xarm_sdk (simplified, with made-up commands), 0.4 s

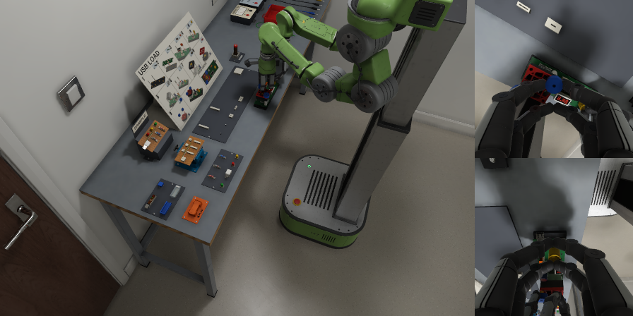R 389 -72 903, 2 35 -94, -100 3 -1, 0, tips 18 -7 146, 18 6 146, -18 6 144, -18 -7 144. L 402 23 932, 0 0 -100, 44 -90 0, 19, tips 19 17 146, 18 -17 146, -18 -6 142, -18 6 142. Base. Camera 87 1127 1997, 22 -54 -81, -93 -37 -1
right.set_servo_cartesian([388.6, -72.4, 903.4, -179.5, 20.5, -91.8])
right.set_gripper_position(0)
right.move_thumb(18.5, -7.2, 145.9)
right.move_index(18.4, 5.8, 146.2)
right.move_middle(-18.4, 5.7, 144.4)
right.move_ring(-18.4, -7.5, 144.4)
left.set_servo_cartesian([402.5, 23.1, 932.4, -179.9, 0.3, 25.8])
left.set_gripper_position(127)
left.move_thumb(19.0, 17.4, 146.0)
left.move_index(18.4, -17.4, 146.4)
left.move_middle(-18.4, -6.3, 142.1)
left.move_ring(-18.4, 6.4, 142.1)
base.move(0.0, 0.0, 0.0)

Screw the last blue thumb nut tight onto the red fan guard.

right.set_servo_cartesian([387.3, -73.0, 894.8, -180.1, 19.6, -92.0])
right.move_thumb(18.5, -4.5, 144.8)
right.move_index(18.4, 3.0, 145.2)
right.move_middle(-18.4, 1.7, 144.4)
right.move_ring(-18.4, -4.5, 144.4)
left.set_servo_cartesian([403.2, 24.5, 932.2, -179.9, 0.3, 20.5])
left.set_gripper_position(143)
left.move_thumb(18.8, 18.4, 146.0)
left.move_index(18.4, -18.5, 146.4)
left.move_middle(-18.4, -7.4, 142.1)
left.move_ring(-18.4, 7.4, 142.2)
base.move(0.1, 0.0, 0.0)
